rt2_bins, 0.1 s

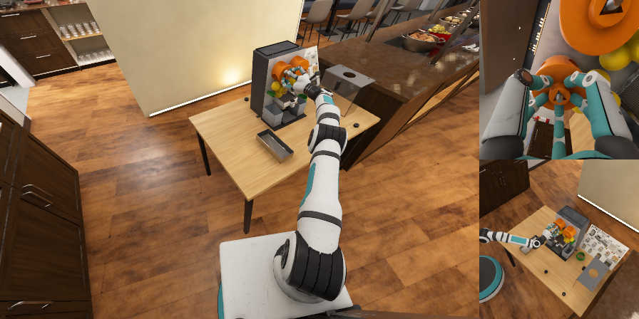R 955 -241 327, 91 41 1, -20 46 -87, 40, tips 0 -29 145, 26 -9 145, 16 22 145, -16 22 145, -27 -9 145. Base. Head -9 52. Camera 18 173 823, 61 -9 -78, -15 -99 0

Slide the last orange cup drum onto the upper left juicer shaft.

0 128 128 128 128 128 128 156 128 127 128 130 128 128 129 129 128 127 129 128 126 127 128 128 128 128 128 128
